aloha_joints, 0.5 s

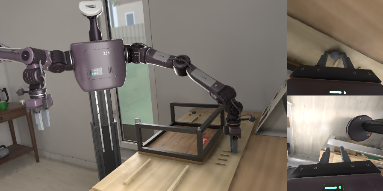R joints 129 66 -128 118 -81 12 80, 411 -312 274, 0 0 -100, -85 52 0, 34. L joints 73 38 -124 27 -53 31 -24, 542 528 25, 0 0 -100, 89 -46 0, 45. Torso joints 857. Base. Camera 1460 -205 564, -93 30 -21, 33 94 -9
[1.280, 0.668, -2.173, 0.469, -0.932, 0.537, -0.424, 0.41, 2.256, 1.153, -2.234, 2.067, -1.422, 0.213, 1.391, 0.31, 0.857, 0.000, 0.000, 0.000]

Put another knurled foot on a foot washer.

[1.280, 0.665, -2.175, 0.464, -0.934, 0.541, -0.424, 0.00, 2.256, 1.153, -2.234, 2.067, -1.422, 0.213, 1.391, 0.31, 0.857, 0.000, 0.000, 0.000]
